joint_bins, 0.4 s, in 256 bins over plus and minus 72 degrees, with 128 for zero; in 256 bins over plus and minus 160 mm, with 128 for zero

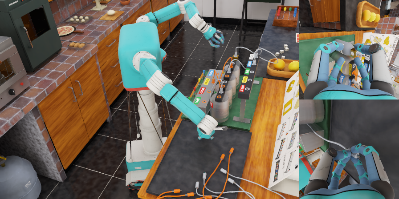R joints 80 101 -124 66 -19 81 -87, 305 -619 61, 5 60 -80, -76 -50 -42, 3, tips 0 -4 118, 15 0 122, 0 13 122, -5 0 117. L joints 102 37 -75 105 -119 80 119, 521 10 238, 69 -15 -71, 68 47 56, 36, tips 0 25 123, 25 0 123, 0 -25 123, -25 0 123. Torso joints 451. Base. Camera 98 -1744 1138, -4 81 -59, 99 -4 -11

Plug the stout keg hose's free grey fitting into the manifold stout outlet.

105 108 129 89 141 150 99 0 128 128 128 128 128 128 128 128 128 128 128 128 128 128 128 128 128 128 128 73 128 128 128 128 128 128 128 128 128 128 128 128 128 128 128 128
